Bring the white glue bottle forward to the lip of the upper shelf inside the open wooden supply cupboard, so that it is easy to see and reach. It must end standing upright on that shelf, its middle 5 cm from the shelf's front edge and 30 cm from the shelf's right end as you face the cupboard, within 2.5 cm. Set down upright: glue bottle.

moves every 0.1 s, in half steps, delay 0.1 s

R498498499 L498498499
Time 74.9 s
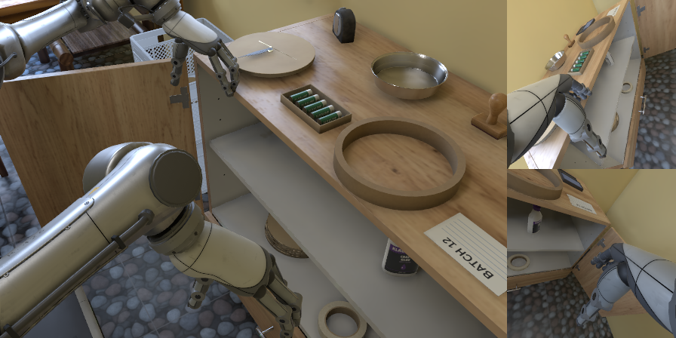C540 R495633340500600500597500476104t509490633i525612635m507613635r489613631e418581275 L473628467500600500403500524103t509510633i525388635m506387635r489387631e399614539

L501484491t501496501i500504501m500504500r500504500
L504462479499500497500t501493501i500507501m500507500r500507500
L507434467497498493500i500509500m500510500r500510500
L509414458495496492500t501496500i500503500m500505500r500505500
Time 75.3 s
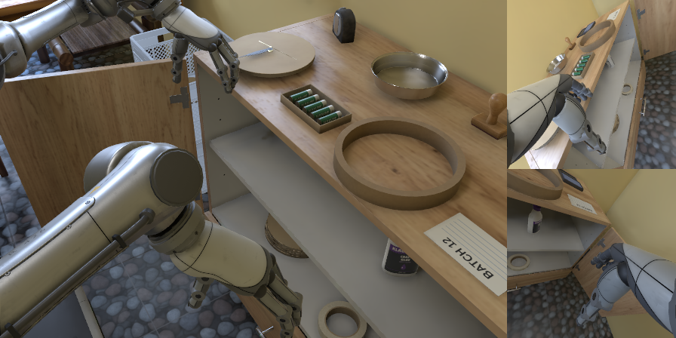C540 R495633340500600500597500476104t509490633i525612635m507613635r489613631e418581275 L474623465501600500403501524095t510504634i525394636m506393635r489392631e401611538

L506400454491492492500t500497499i500503499m500505500r500504500
L502396453486488493500t500497500i500503500r500502500
L503408452477484495500t500499500i500500499m500501500
L508428448471482497500t500491501i500504501m500503500e522450481
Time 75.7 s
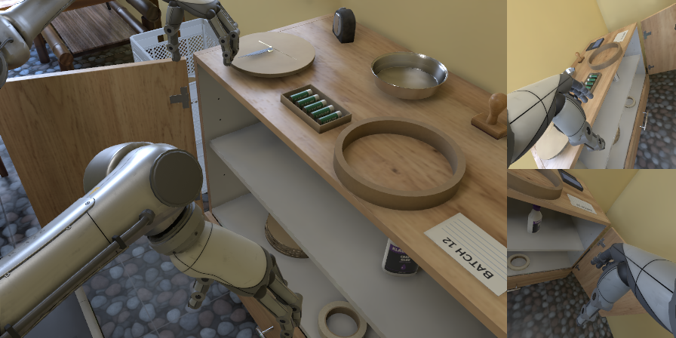C540 R495633340500600500597500476104t509490633i525612635m507613635r489613631e418581275 L475603455506600493402507517085t510500634i525399635m506399635r489398631e405591536

L515452441466482504500t500499500i500501500m500501500e553498477
L523476432466482509500t500497500i500503500m500501500
L533492421468482512500t500503499i500499499m500499500
L535500410471480512500i500499500
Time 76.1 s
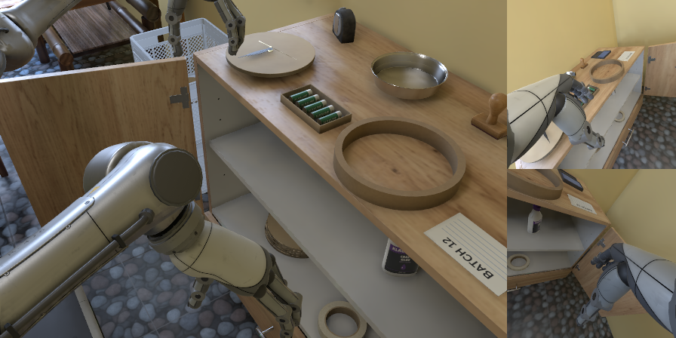C540 R495633340500600500597500476104t509490633i525612635m507613635r489613631e418581275 L480595441505596471400505501080t511497634i525401635m506400635r489398631e414587531

L537504403475476512500
L540510399478474512500
L542516399481472511500
L541520400482472510500
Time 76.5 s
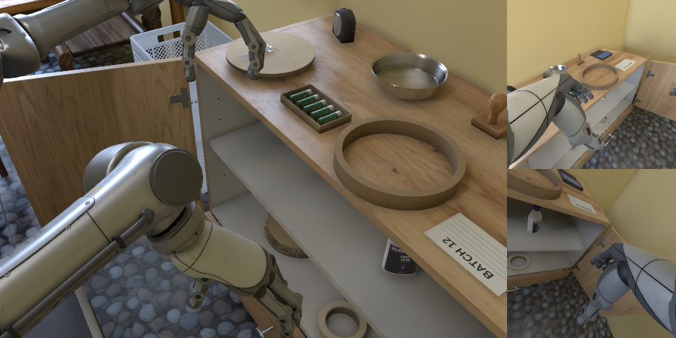C540 R495633340500600500597500476104t509490633i525612635m507613635r489613631e418581275 L488596421502589455401494484083t511499634i525400636m506400635r489398631e437594516

L539524401483470508500
L537528403483470508500
L538534405482470505500
L539540408481468504500
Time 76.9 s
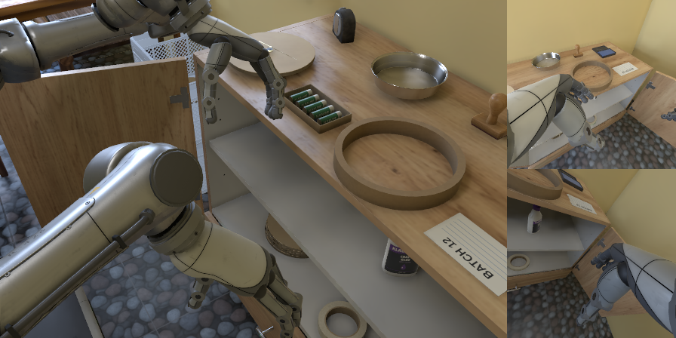C540 R495633340500600500597500476104t509490633i525612635m507613635r489613631e418581275 L497602400507584445408484465083t511499633i525400636m506400635r489398631e453600497

L533546417477468502500
L529550426476468501500
L525554440476468501500
L522558448476468501500
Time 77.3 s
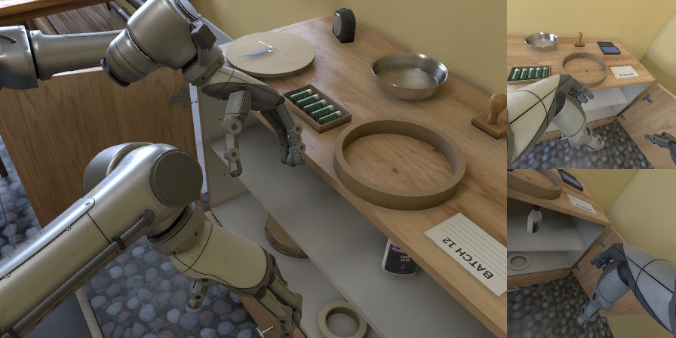C540 R495633339500600500597500476104t509490633i525612635m507613635r489613631e418581275 L505611382519574436418476448083t511499633i525400636m506400635r489398631e461609480

L519564460476470501500
L516574472474470500500
L517586485474470495500e484582487
L518596495477470492500e477586495
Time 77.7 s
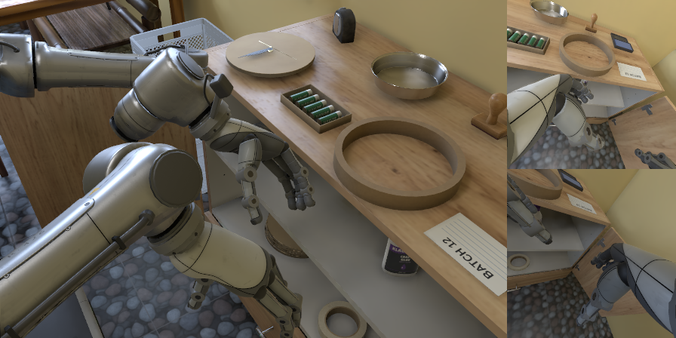C540 R495633339500600500597500476104t509490633i525612635m507613635r489613631e418581275 L510625374533562429431465437083t511499633i525400636m506400635r489398631e462623471

L526598505482470488500e468602486
L535596513489468483500e459622468
L541586522499466480500e451624454
L546576528503466481500e448612447
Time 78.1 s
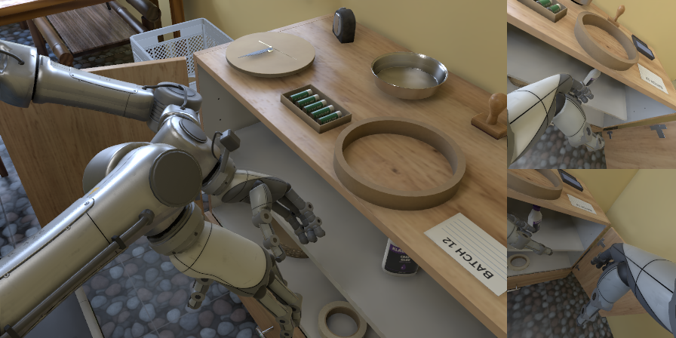C540 R495633339500600500597500476104t509490633i525612635m507613635r489613631e418581275 L517645376554551433443463427083t511499633i525400636m506400635r489398631e456643468

L551566536507466478500e446596448
L554562542508466477500e446584451
L555558551511468476500e446574455
L554556557514470475500e448564459
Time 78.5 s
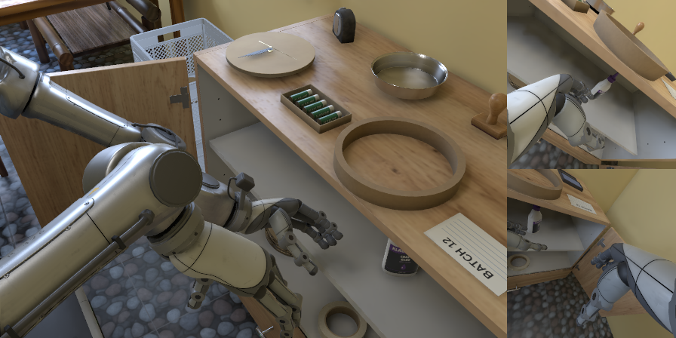C540 R495633339500600500597500476104t509490633i525612635m507613635r489613631e418581275 L529659384575544450457475414083t511499633i525400636m506400635r489398631e445664458

L554554564516472475500e450554463
L553554568519474474500e455546466
L545550563520480477500e471530479
L534540551516486482500e483516489
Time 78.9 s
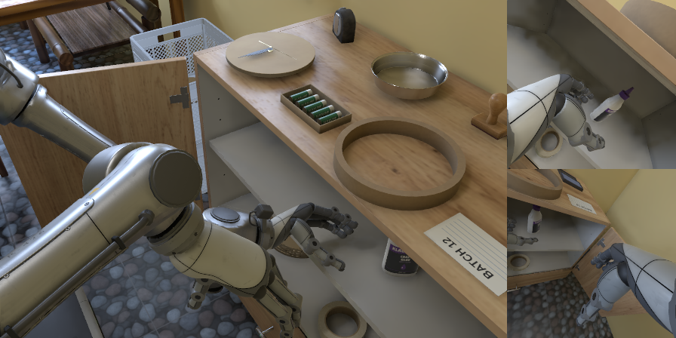C540 R495633339500600500597500476104t509490633i525612635m507613635r489613631e418581275 L541670398589535470471492405083t511499633i525400636m506400635r489398631e435675450

L520526535509490489500e492508495
L508508517503496495500e496502495
L501500506
hold
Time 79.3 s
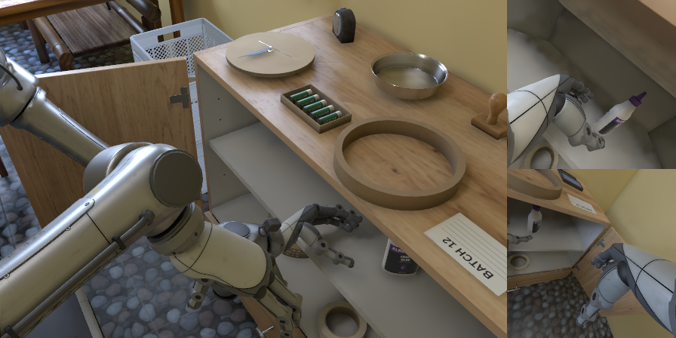C540 R495633339500600500597500476104t509490633i525612635m507613635r489613631e418581275 L545675404592530476475500403083t511499633i525400636m506400635r489398631e432678449

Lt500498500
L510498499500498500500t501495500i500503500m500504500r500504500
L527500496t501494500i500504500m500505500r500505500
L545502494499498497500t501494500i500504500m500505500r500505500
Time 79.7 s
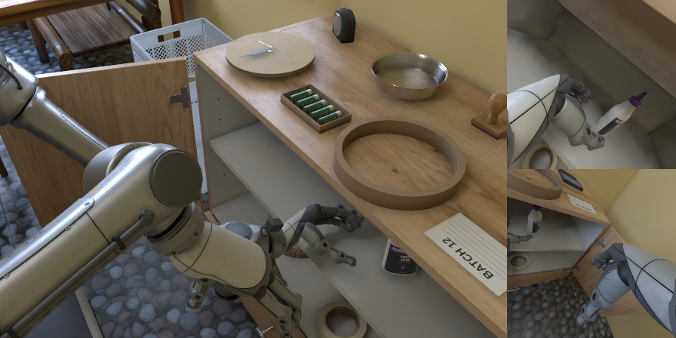C540 R495633339500600500597500476104t509490633i525612635m507613635r489613631e418581275 L546675403593530477476500403078t511496633i525401636m506402635r489400631e433678449

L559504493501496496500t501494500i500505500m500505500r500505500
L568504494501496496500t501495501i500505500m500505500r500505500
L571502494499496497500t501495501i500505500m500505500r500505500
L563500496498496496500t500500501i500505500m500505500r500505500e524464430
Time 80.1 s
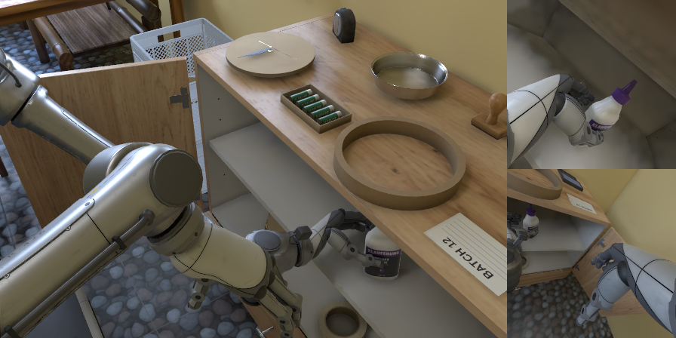C540 R495633339500600500597500476104t509490633i525612635m507613635r489613631e418581275 L559676402594527479478501402065t512489634i525407635m506408635r489407631e439671442

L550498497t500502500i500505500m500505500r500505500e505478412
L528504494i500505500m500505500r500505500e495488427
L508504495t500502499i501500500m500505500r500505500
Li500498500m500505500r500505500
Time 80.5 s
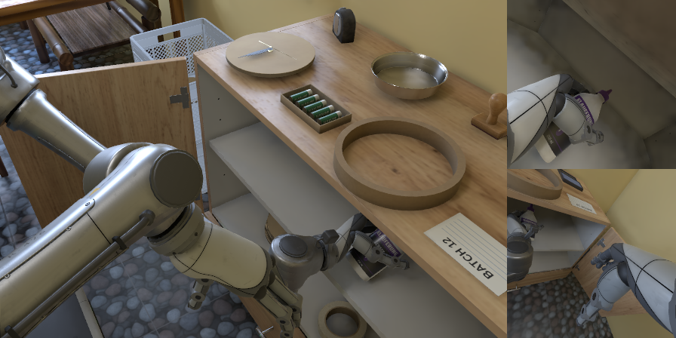C540 R495633339500600500597500476104t509490633i525612635m507613635r489613631e418581275 L569677401594526480479500402060t512490634i525413636m506414635r489413631e441666428

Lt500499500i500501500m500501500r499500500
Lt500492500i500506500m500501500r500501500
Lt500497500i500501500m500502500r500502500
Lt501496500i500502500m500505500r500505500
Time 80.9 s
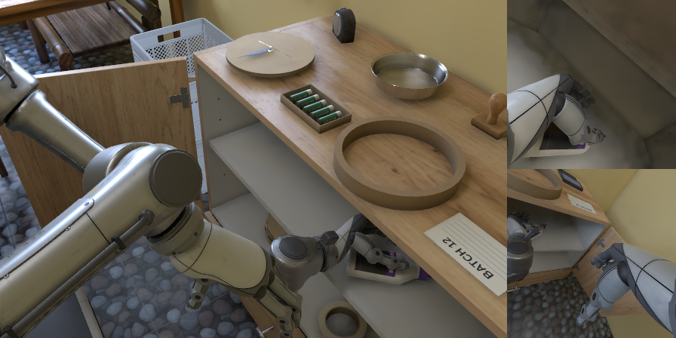C540 R495633339500600500597500476104t509490633i525612635m507613635r489613631e418581275 L569677401595526480479500402054t512487634i525415636m506417635r489416631e441666427

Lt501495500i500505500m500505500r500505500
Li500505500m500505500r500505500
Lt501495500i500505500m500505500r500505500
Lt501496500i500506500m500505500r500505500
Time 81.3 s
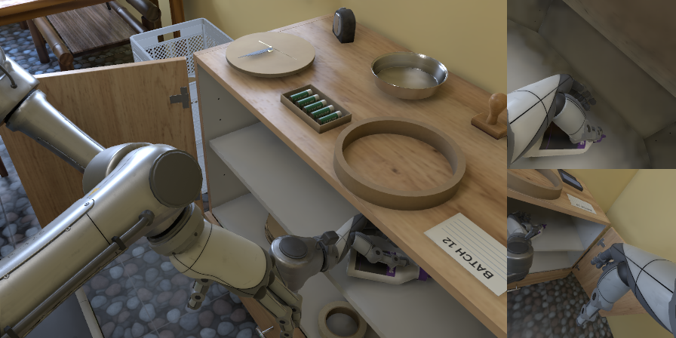C540 R495633339500600500597500476104t509490633i525612635m507613635r489613631e418581275 L569677401595526480480500402044t513482634i525419636m506424635r489422631e441666427

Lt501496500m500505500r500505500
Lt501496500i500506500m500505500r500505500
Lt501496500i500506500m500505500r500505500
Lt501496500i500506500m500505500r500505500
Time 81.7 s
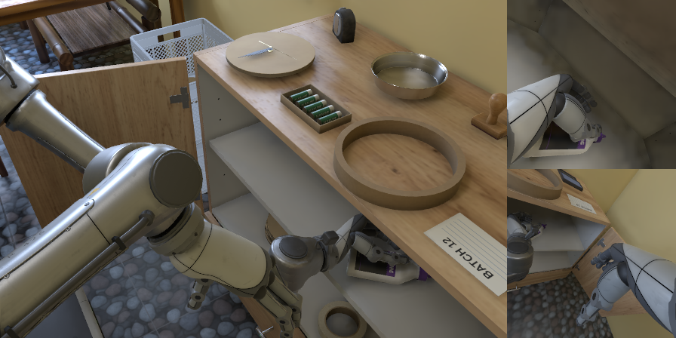C540 R495633339500600500597500476104t509490633i525612635m507613635r489613631e418581275 L569677401595526480480500402033t514477634i525426636m506430635r489429631e441666427

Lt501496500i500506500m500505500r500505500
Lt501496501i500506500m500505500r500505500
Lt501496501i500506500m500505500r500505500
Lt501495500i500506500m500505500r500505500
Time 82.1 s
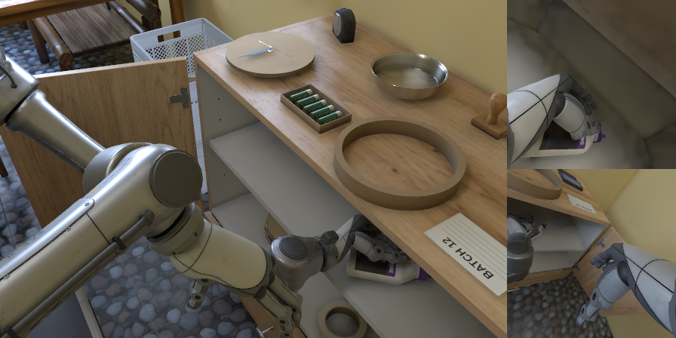C540 R495633339500600500597500476104t509490633i525612635m507613635r489613631e418581275 L569677401595526480480500402021t515472634i525434636m506436636r489435631e441666427

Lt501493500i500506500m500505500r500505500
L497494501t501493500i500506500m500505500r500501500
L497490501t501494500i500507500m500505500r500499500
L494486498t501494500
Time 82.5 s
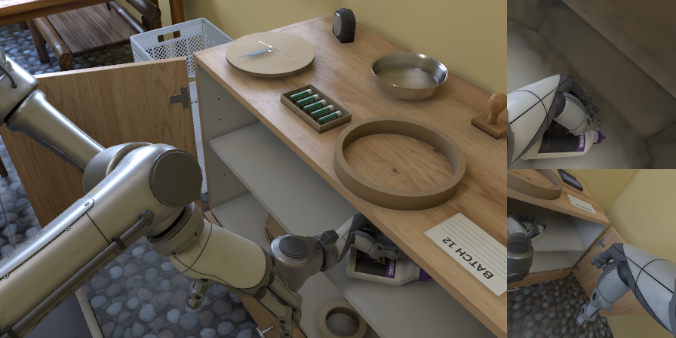C540 R495633339500600500597500476104t509490633i525612635m507613635r489613631e418581275 L569677401595526480479500402006t516465635i525441636m506443636r489439632e441666427

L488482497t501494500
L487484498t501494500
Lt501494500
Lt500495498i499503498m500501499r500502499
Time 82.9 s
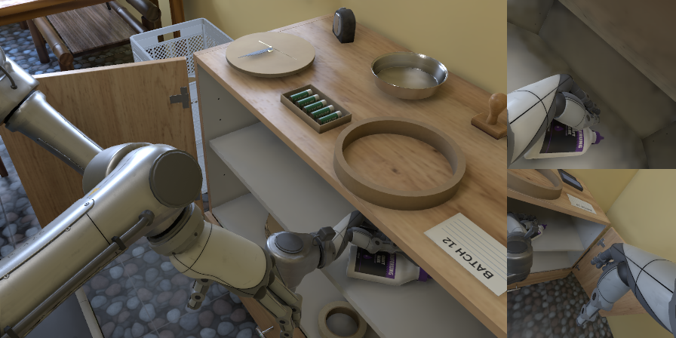C540 R495633339500600500597500476104t509490633i525612635m507613635r489613631e418581275 L567674400595526480480500402000t517458635i525445636m506445636r489437632e440668427

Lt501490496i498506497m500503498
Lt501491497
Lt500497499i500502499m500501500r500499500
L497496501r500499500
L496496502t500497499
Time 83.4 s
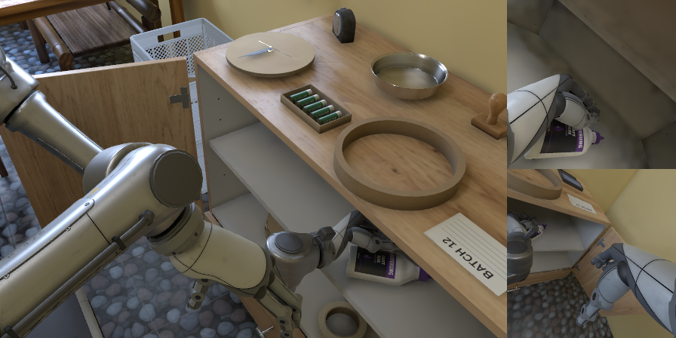C540 R495633339500600500597500476104t509490633i525612635m507613635r489613631e418581275 L567674400595526480480500402000t518455634i525445635m506446635r489438631e440668427

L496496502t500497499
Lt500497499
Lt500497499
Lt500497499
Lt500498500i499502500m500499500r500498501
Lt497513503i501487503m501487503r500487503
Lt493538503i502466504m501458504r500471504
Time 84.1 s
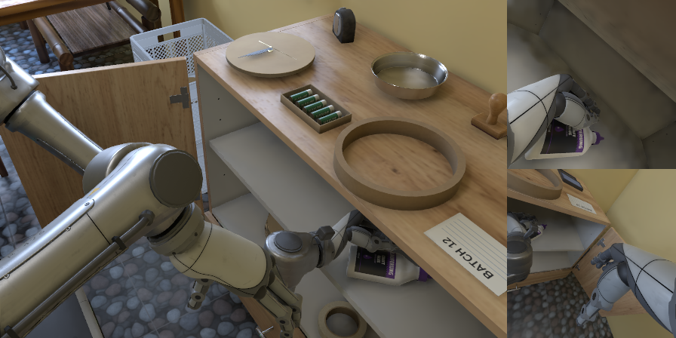C540 R495633339500600500597500476104t509490633i525612635m507613635r489613631e418581275 L567674401595526480480500402000t517456634i525445636m506446635r489438631e440668427

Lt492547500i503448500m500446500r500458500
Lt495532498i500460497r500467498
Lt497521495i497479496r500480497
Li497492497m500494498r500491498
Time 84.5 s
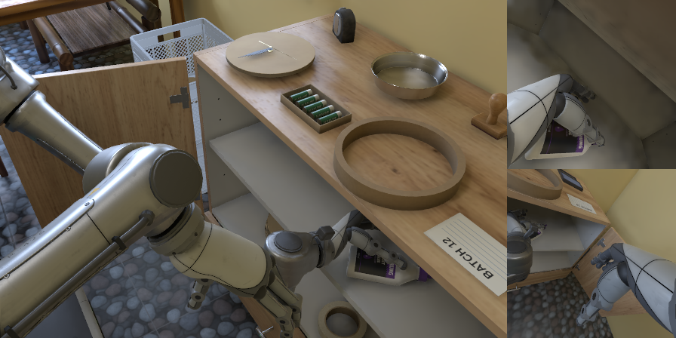C540 R495633339500600500597500476104t509490633i525612635m507613635r489613631e418581275 L567674401595526480480500402088t510500636i528396637m507394637r489396633e440668427

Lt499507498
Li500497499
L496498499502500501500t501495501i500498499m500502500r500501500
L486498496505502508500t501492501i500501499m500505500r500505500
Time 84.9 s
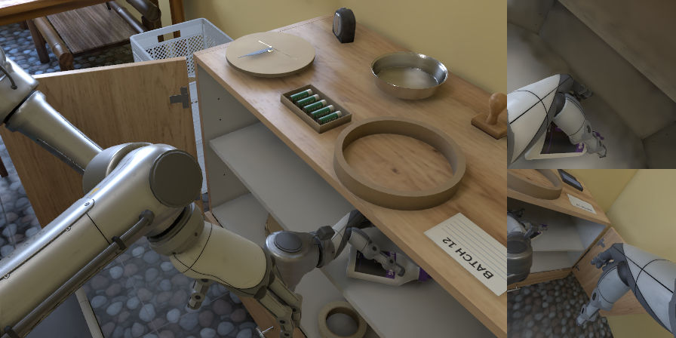C540 R495633339500600500597500476104t509490633i525612635m507613635r489613631e418581275 L567674401595526480480500402103t509510633i525392636m507388635r489387631e440668427

L477500492508504517500m500505500
L471504490512504525500t501496500m500505500r500504500
L470508488516504530500i501496498m500505500r500505500
L481520492515502531500
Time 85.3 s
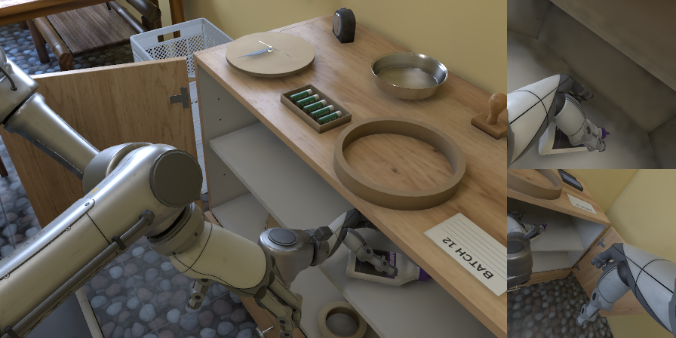C540 R495633339500600500597500476104t509490633i525612635m507613635r489613631e418581275 L562675399590540480477504403090t510502634i524397637m507394635r489393631e437671426

L494528494514500533500t500499500i501492498m500501500
L502534497514498533500t500492501i500496499m500501500
L503532499514496530500t500501500i500494498
L501526498511498524500t500502500i500500499
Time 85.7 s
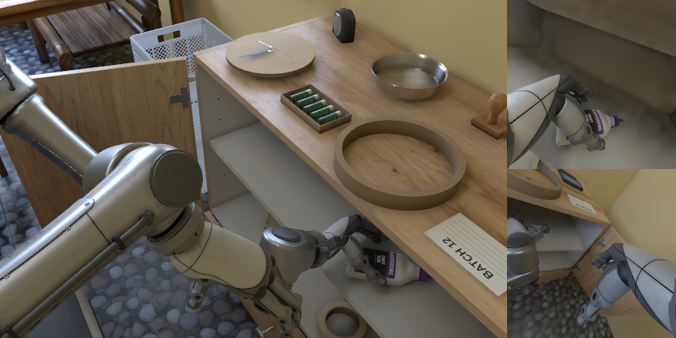C540 R495633339500600500597500476104t509490633i525612635m507613635r489613631e418581275 L560682398579559485475508403088t510499634i525392636m507397635r489396631e438667422

L500518500508498517500i500502499
L499506502503498509500i500504500
L499500502i500501500
Lt500491501i500504501m500503500
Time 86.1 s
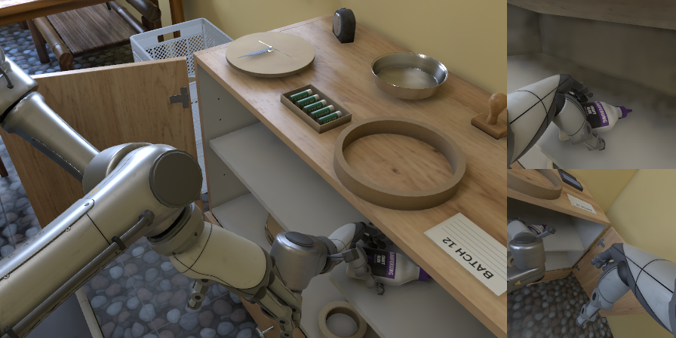C540 R495633339500600500597500476104t509490633i525612635m507613635r489613631e418581275 L560687398571570490476511404089t510501634i525394635m506397635r489396631e441663418

Lt500500499i500501500m500499500
Lt499500500i500501500m500501500r500502500
Lt500504499m500502500r500501500
Lt500498500i500503500m500505500r500504500
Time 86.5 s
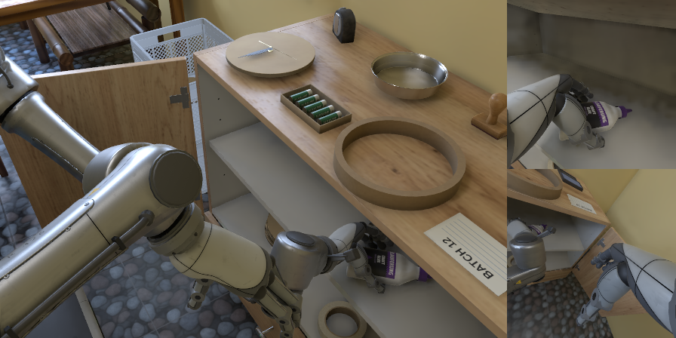C540 R495633339500600500597500476104t509490633i525612635m507613635r489613631e418581275 L560687398571570490476511404085t511499634i525396636m506398635r489397631e441663417

Li500504500m500505500r500505500
Lt501496500m500505500
Lt501496500i500503500m500505500r500505500
Lt501496500i500504500m500505500r500505500
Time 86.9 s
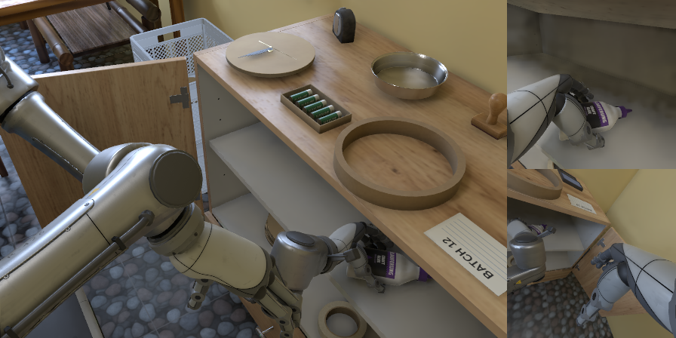C540 R495633339500600500597500476104t509490633i525612635m507613635r489613631e418581275 L560687398571570490476511404078t511497634i525400636m506404635r489402631e441663418

Lt501496500m500505500r500505500
Lt501496500i500504500m500505500r500505500
Lt501496500i500504500m500505500r500505500
Lt501496500m500500499r500505500
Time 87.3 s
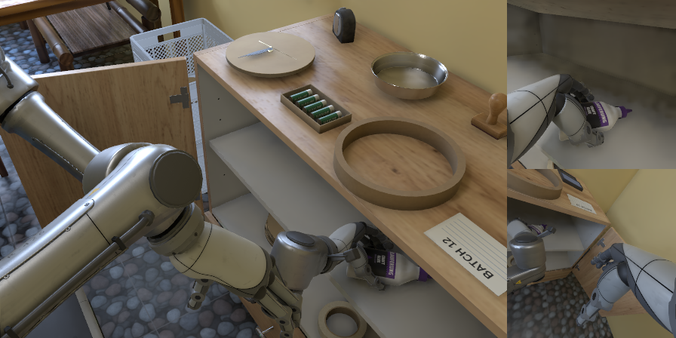C540 R495633339500600500597500476104t509490633i525612635m507613635r489613631e418581275 L560687398571570490476511404068t512492634i525404636m506410635r489408631e441663418

Lt501496500i500504500m500499500r500505500
Lt500501500i500504500r500505500
Li500504500r500501500
Li500504500r500499500
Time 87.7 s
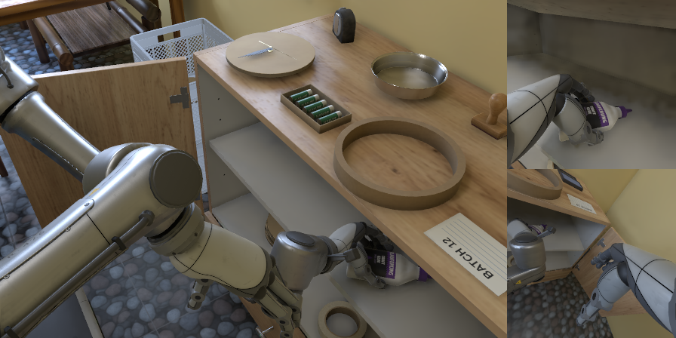C540 R495633339500600500597500476104t509490633i525612635m507613635r489613631e418581275 L560687398571570490476511404064t512490634i525409636m506409635r489413632e441663418

Li500505500r500499500
hold
Li500501500
Lt500494500i500502500m500502500r500501500
Lt501489499i500505499m500503499
Lt501485499i500507499m500504499r500502500
Lt500487499
Lt500486499i499510499m500505500r500503500
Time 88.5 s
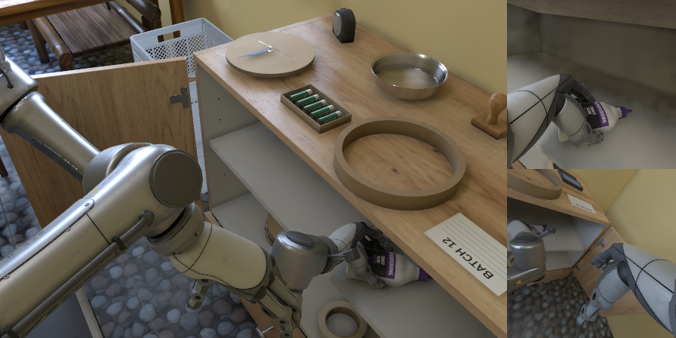C540 R495633339500600500597500476104t509490633i525612635m507613635r489613631e418581275 L560687398571570490476511404059t512488634i525415635m506412635r489414632e441663418

Lt500487499
Lt500486499
Lt500486499
Lt500486499i499508499
Lt500486499
Lt500486499
Lt500486499r500502499
Lt500486499
Lt500486499
Lt500486499
Lt500486499
L497498501500502500500t500486499
L493498503500510500500t500486499
L487496506500518500500t500486499
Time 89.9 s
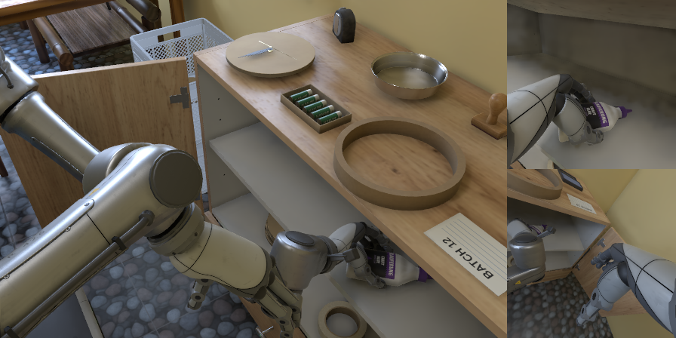C540 R495633339500600500597500476104t509490633i525612635m507613635r489613631e418581275 L560687398571570489475511404059t512489634i525415635m506412635r489415631e441663418

L483496508500526500500t500486499
L481496507500532500500t499486499
L478494507500534500500t499486499i500508499e479540561
L477494509500534500500t499486499e486534577
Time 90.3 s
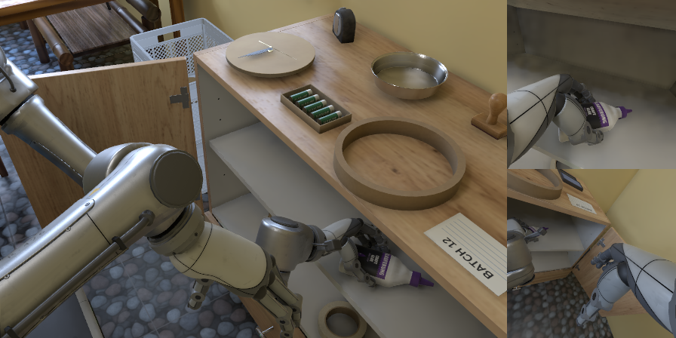C540 R495633339500600500597500476104t509490633i525612635m507613635r489613631e418581275 L557687398567570476456511411059t512489634i525415635m506412635r488415631e436671425

L477496506500536500500t499486499e489526579
L477496506500536500500t499486499e486520569
L478496507498536499500t499486499e484518561
L480496506498536499500t499485499e486514558
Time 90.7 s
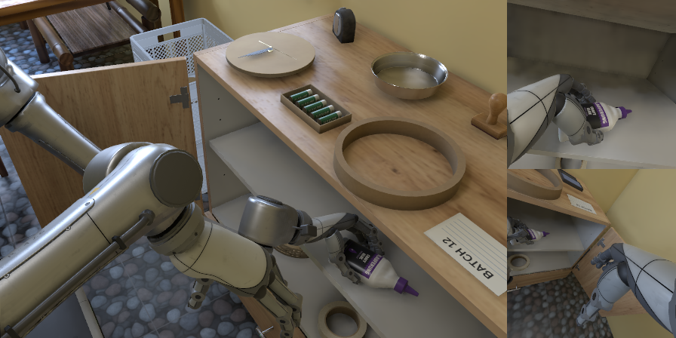C540 R495633339500600500597500476104t509490633i525612635m507613635r489613631e418581275 L552686399559570460435511424058t512489634i525415635m506412635r488415631e432677440

L480498506500536500500t499486499
L480498506500534500500t499486499
L484498506500528500500t499486499
L488496504500520500500t499486499
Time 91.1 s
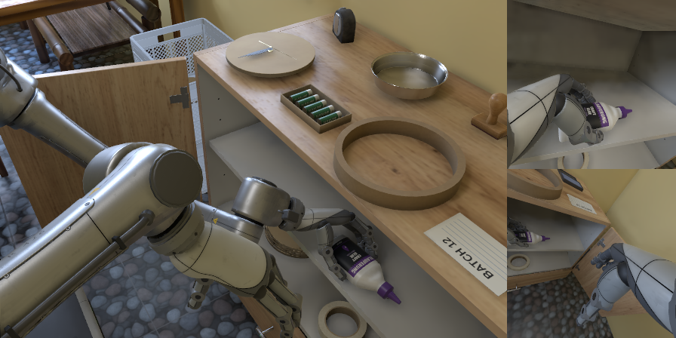C540 R495633339500600500597500476104t509490633i525612635m507613635r489613631e418581275 L548687399547570447419511443058t512489634i525415635m506412635r488415631e429680452

L493496503499510502500t499486499
Lt499486499
L499498502500500500500t499486499
Lt499486499
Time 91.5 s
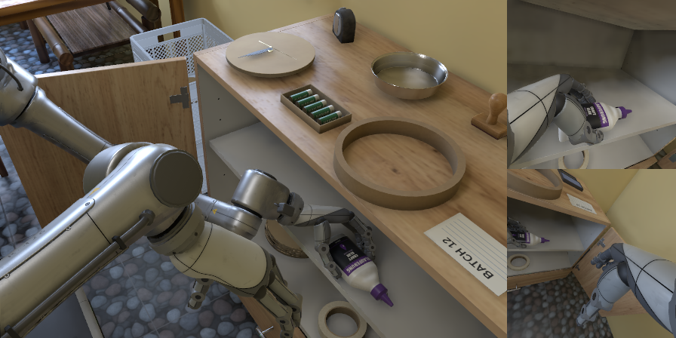C540 R495633339500600500597500476104t509490633i525612635m507613635r489613631e418581275 L547687399543570443415510448058t512489634i525416635m506412635r488415631e429680457

Lt499486499
Lt499490499i499505499m500503499r500501500
Lt500497500i500502500m500501500
Lt500501500i500499500m500499500r500499500
hold
Li500499500m500499500r500499500
Lt500501500i500499500m500499500r500498500
Lt500503500i500496500m500496500r500496500
Lt499506500i500490500m500493500r500491500
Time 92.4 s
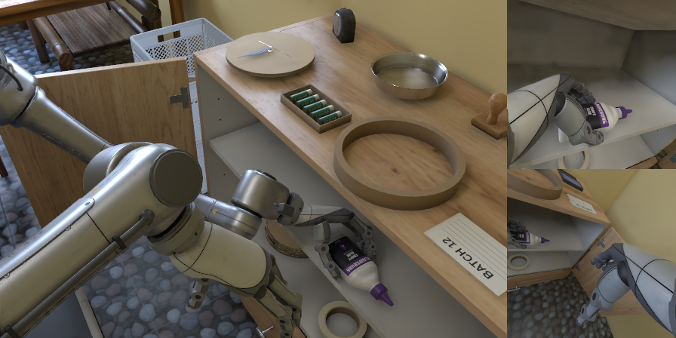C540 R495633339500600500597500476104t509490633i525612635m507613635r489613631e418581275 L547687400543570444415511448062t512491634i525414635m506411635r488413631e429680457

Lt499508500i500488500m500491500r500489500
Li500490500m500492500r500490500
Lt500502500
hold
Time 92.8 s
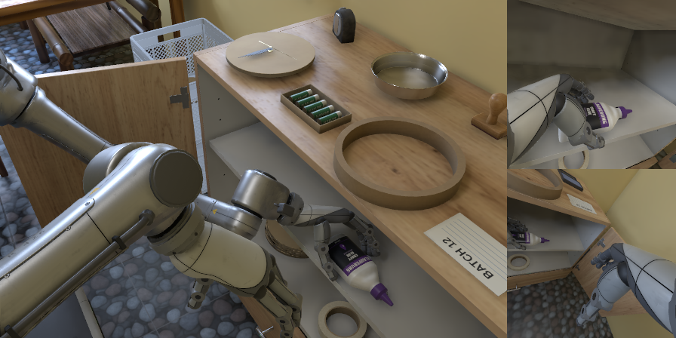C540 R495633339500600500597500476104t509490633i525612635m507613635r489613631e418581275 L547687400543570444415511448081t511499634i525401635m506401636r488401631e429680457

hold
L497496501
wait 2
L498498499502500501500
L499498497508500505500
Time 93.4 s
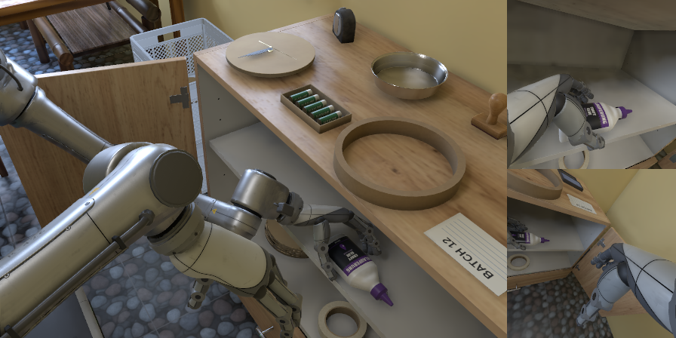C540 R495633339500600500597500476104t509490633i525612635m507613635r489613631e418581275 L546686400543570444415511448083t511499634i525399635m506399635r488399631e429680457

L499496497516498508500
L499494494525496514500
L499494494531496518500
L502496494535496520500
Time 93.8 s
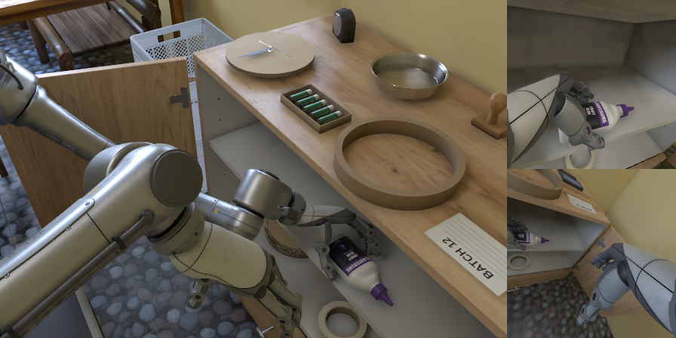C540 R495633339500600500597500476104t509490633i525612635m507613635r489613631e418581275 L546687399540578452415511448083t511499634i525399635m506399635r488399631e433677455

L502496494535496520500
L502496494535496520500
L501496496535496520500
L500498493535496520500
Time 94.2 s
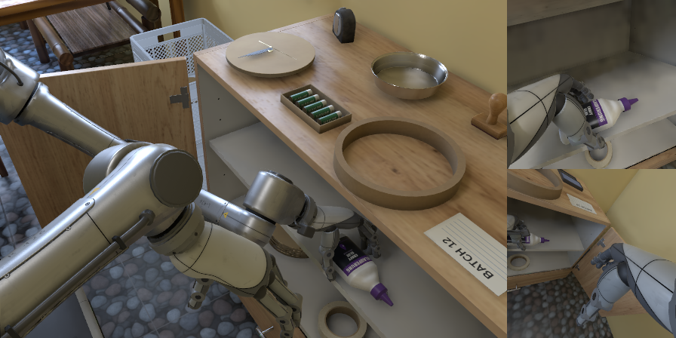C540 R495633339500600500597500476104t509490633i525612635m507613635r489613631e418581275 L546687399529592474415512448083t511499634i525399635m506399635r488399631e441670449

L500500493535496520500
L502500494535496520500e536450452
L502500494533496519500
L501498496526496515500
